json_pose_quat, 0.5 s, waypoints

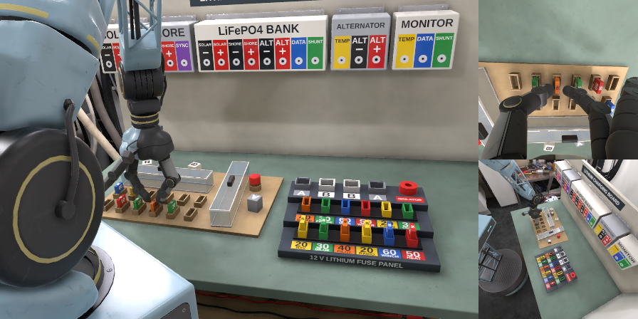R 437 387 62, -3 5 -100, -46 89 6, 15, tips 0 -20 176, 30 122 159, 0 19 178, -30 124 157. Camera -12 -388 527, 63 66 -41, 70 -71 -6
{"arm": {"position": [0.437, 0.387, 0.062], "rotation": [0.010, 0.237, -0.971, -0.029], "gripper": 0.015, "thumb": [0.000, -0.020, 0.176], "index": [0.030, 0.122, 0.159], "middle": [0.000, 0.019, 0.178], "ring": [-0.030, 0.124, 0.157]}}

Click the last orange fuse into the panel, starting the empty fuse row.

{"arm": {"position": [0.437, 0.386, 0.049], "rotation": [0.008, 0.240, -0.970, -0.033], "gripper": 0.016, "index": [0.030, 0.126, 0.155], "middle": [0.000, 0.017, 0.177]}}
